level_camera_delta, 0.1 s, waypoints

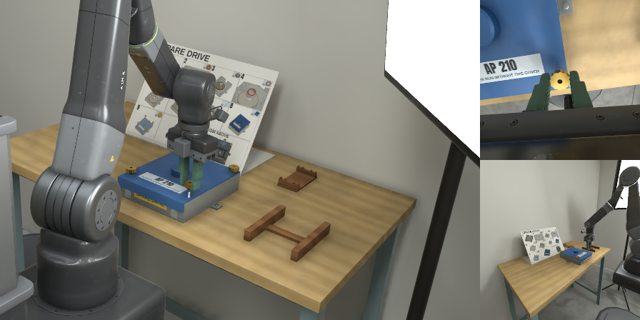R -56 624 1252, 0 100 1, 79 0 -61, 26. Base. Camera 716, 4 41 91, 100 -9 0

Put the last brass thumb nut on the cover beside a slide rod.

R500504500500502500474 B500499500
